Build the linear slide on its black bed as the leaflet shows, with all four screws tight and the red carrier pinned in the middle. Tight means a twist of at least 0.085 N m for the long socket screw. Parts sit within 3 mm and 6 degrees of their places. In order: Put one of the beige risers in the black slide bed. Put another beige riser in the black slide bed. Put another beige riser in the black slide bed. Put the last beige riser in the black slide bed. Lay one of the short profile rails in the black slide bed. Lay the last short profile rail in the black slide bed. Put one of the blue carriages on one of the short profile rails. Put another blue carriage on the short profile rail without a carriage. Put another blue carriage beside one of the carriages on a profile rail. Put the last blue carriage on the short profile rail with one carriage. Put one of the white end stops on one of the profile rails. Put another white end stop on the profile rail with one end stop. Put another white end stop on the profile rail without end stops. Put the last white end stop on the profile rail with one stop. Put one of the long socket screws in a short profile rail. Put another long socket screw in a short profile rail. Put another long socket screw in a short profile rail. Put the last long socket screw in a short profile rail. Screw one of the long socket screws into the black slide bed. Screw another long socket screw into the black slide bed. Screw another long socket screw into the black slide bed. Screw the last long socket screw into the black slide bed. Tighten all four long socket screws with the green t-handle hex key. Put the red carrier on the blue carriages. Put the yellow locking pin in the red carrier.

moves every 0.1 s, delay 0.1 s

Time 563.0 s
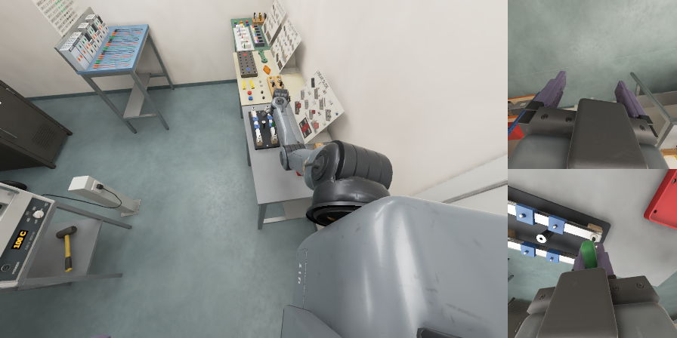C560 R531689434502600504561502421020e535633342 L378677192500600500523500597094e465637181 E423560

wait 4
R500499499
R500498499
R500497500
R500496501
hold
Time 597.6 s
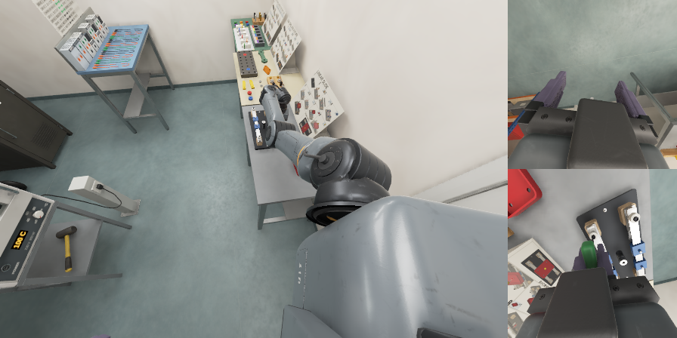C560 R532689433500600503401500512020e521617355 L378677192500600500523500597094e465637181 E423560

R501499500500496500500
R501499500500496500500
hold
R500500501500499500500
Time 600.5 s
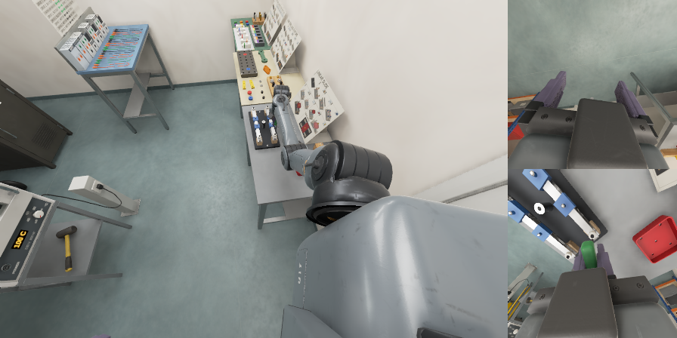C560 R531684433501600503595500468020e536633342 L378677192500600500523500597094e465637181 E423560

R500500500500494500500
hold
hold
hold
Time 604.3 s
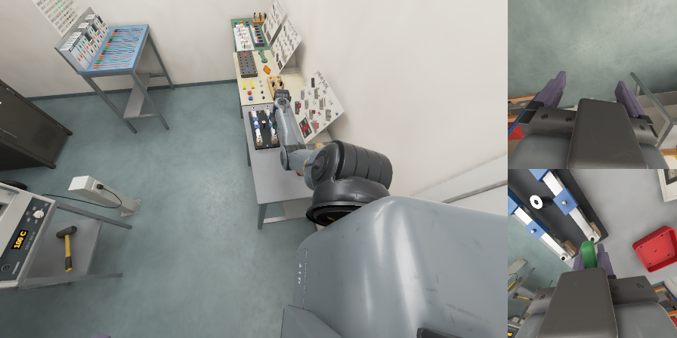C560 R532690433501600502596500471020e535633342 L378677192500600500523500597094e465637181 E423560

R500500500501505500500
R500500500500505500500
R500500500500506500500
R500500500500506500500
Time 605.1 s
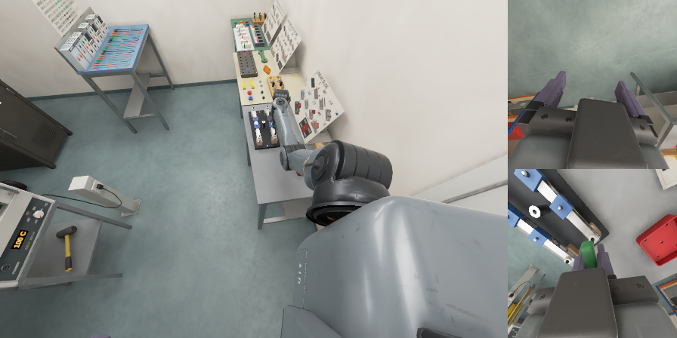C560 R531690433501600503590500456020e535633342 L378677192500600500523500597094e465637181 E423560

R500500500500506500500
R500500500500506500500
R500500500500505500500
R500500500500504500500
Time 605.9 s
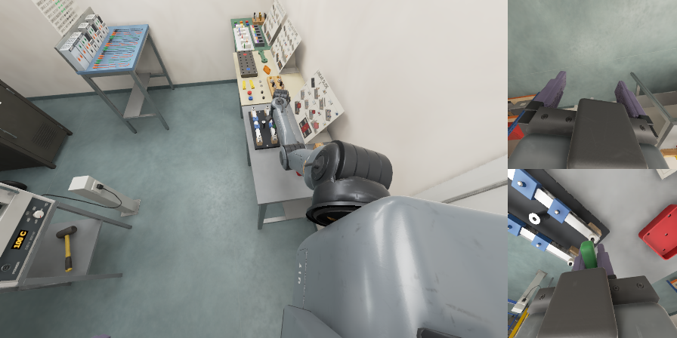C560 R531690433502600503585500448020e535633342 L378677192500600500523500597094e465637181 E423560

R500500500500505500500
R500500500500505500500
R500500500500505500500
R500500500500505500500
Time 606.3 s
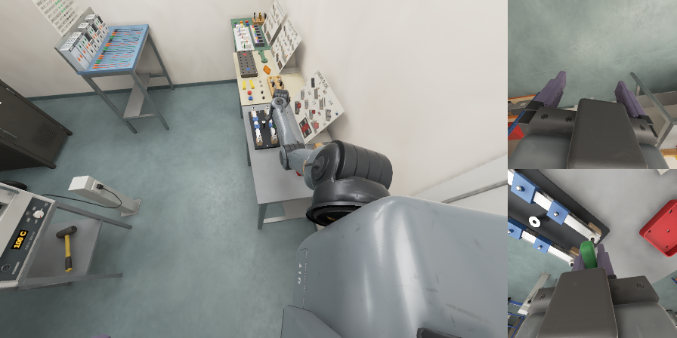C560 R531690433502600503582500443020e535633342 L378677192500600500523500597094e465637181 E423560

R500500500500504500500
hold
hold
R500500500500503500500
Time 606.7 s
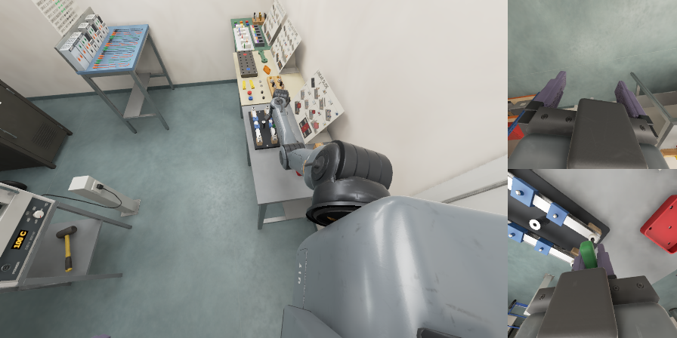C560 R531690433502600502580500440021e534632342 L378677192500600500523500597094e465637181 E423560

R500500500500505500500
R500500500500506500500
R501500500500506500500
R501500500500506500505
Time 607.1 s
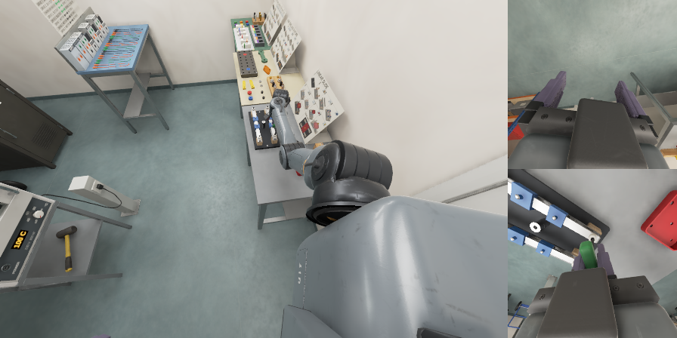C560 R532690433502600502576500435021e534632343 L378677192500600500523500597094e465637181 E423560

R500500500500505500500
hold
R500500500500502500500
hold
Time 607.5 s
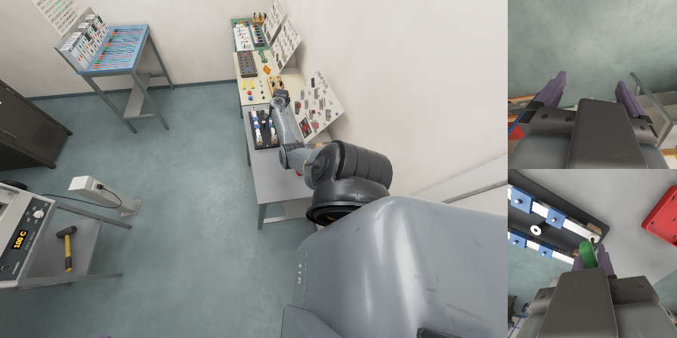C560 R532690433502600502574500432021e534632343 L378677192500600500523500597094e465637181 E423560

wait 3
R500500500500499500490
R500500500500496500500
R500500500500494500500
R500500500500494500500
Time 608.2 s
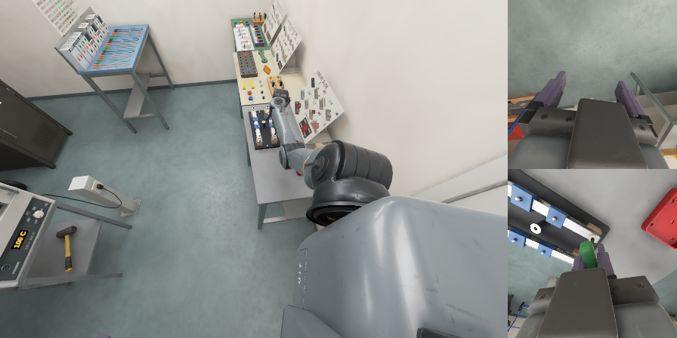C560 R532690433502600502577500437020e534632343 L378677192500600500523500597094e465637181 E423560

hold
R500500500500499500500
hold
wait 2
R500500500500499500500
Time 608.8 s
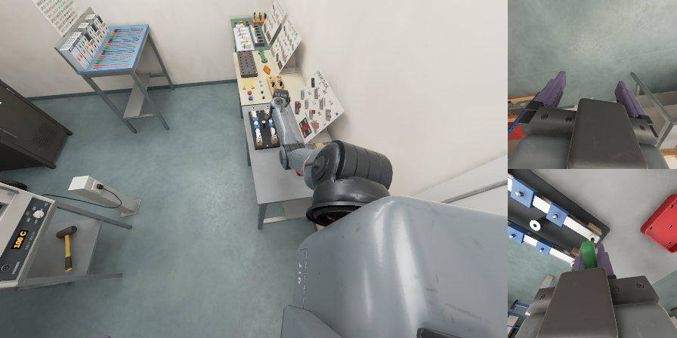C560 R532690433502600502579500439020e534632342 L378677192500600500523500597094e465637181 E423560

hold
hold
R500498500
R500495500
R500490500
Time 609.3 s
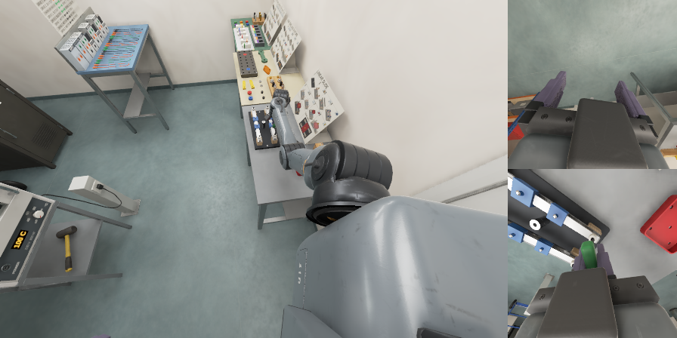C560 R532690433502600503580500440020e535633342 L378677192500600500523500597094e465637181 E423560

R500485500
R501485500
R500489500
R500494500
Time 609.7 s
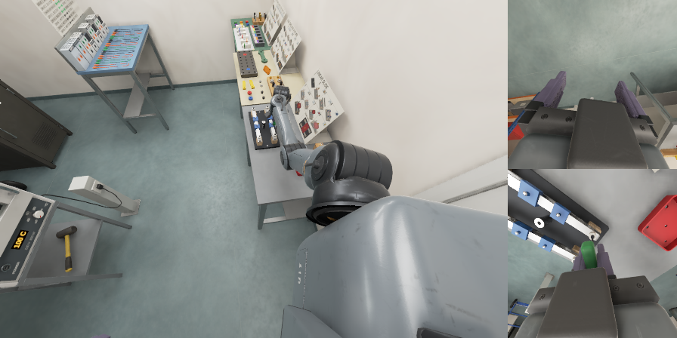C560 R532684433502600503580500440020e536632342 L378677192500600500523500597094e465637181 E423560

hold
hold
hold
hold
R501499499500501500500
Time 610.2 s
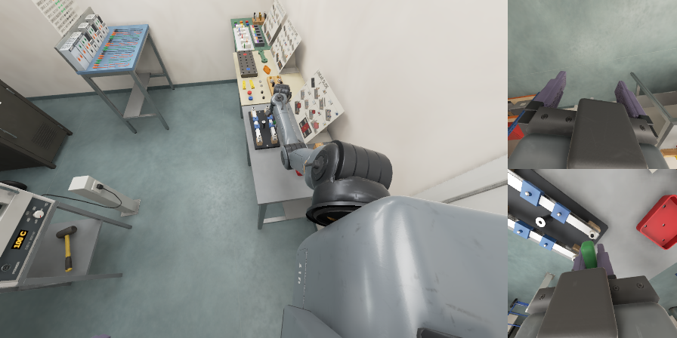C560 R532683433502600502580500440020e536632343 L378677192500600500523500597094e465637181 E423560

R505499496501503500500
R511501493502505500500e507510488
R518502489502508500500e510514483
R528502484503510500500e513516478
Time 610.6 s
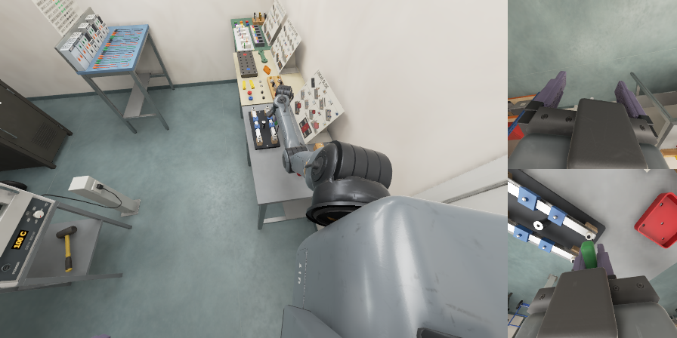C560 R536683430502600505575502434020e539636338 L378677192500600500523500597094e465637181 E423560

R539503479503512500500e515517472
R550505471503515500500e515519466
R559507462503517500500e514520459
R563508453503517500500e511519455
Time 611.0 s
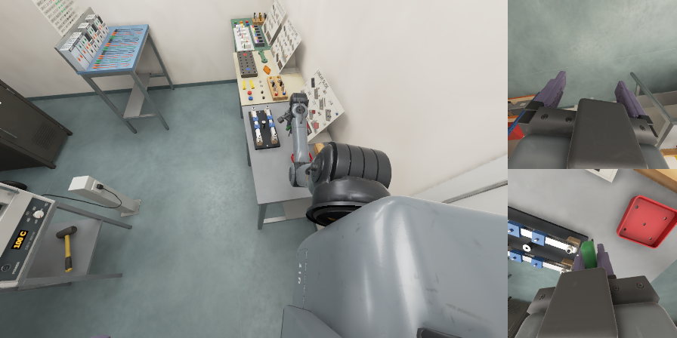C560 R554684420503600509561505421020e544642328 L378677192500600500523500597094e465637181 E423560

R563507447503517499500e506516454
R560506444503516498500e500512457
R554504444502515498500e493509462
R547502445502513499500e489507469
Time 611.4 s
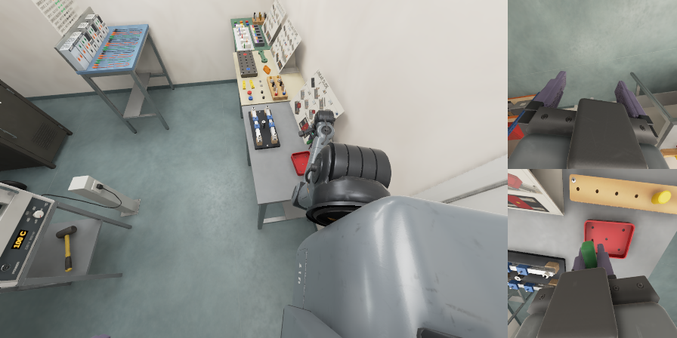C560 R581687396508599513540509409020e546649308 L378677192500600500523500597094e465637181 E423560

R541500447502511499500e486505476
R534499452501510499500e485502483
R528498458501509499500e486501489
R523498464501507499500e487500494
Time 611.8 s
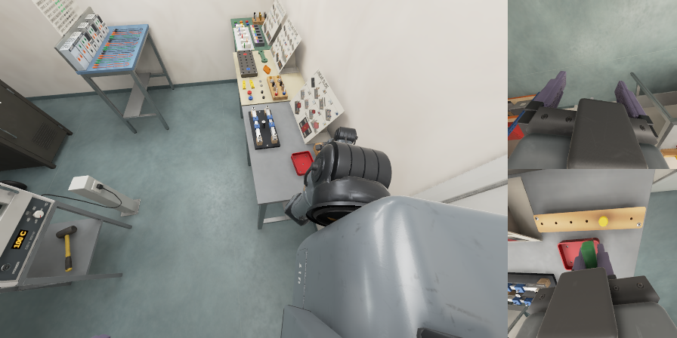C560 R600687371512598515522512403020e538652296 L378677192500600500523500597094e465637181 E423560

R517498470500506499500e489500497
R513497476500505500500e492500499
R510498482500503500500e493500500
R506498489
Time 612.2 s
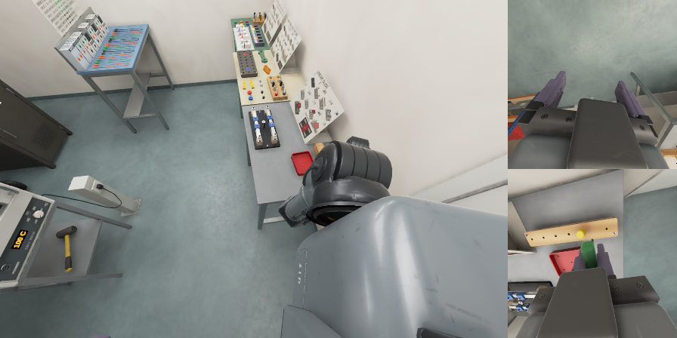C560 R606686360513598514515512402020e534652295 L378677192500600500523500597094e465637181 E423560

R503499495500501500500
hold
hold
hold
R503505498497500502500
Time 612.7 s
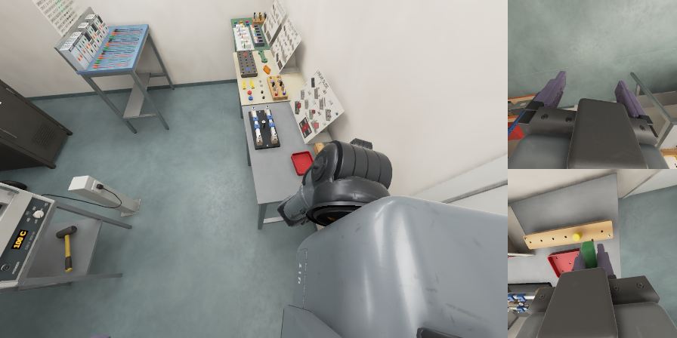C560 R607685358514598514514512402020e533651296 L378677192500600500523500597094e465637181 E423560

R506511495494500504500
R508513494493500506500
R507513494493500506500
R504512496494500504500
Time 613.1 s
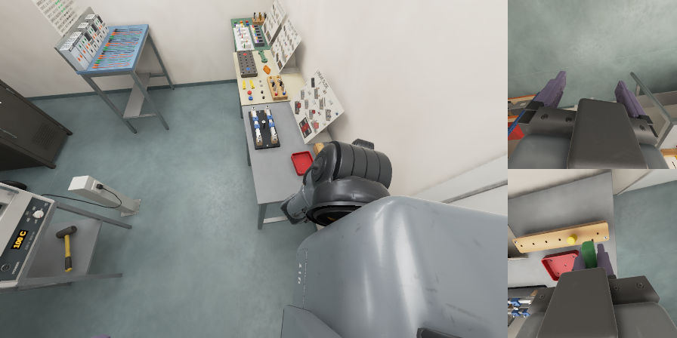C560 R610690356507600506514505401020e538651299 L378677192500600500523500597094e465637181 E423560

R503509497496500503500
R501505498
hold
hold
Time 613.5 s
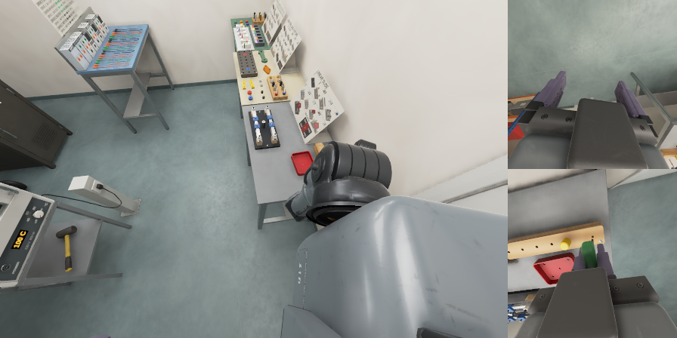C560 R611693355503600501513501401020e540651299 L378677192500600500523500597094e465637181 E423560

hold
hold
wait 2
R501504499
R501508499
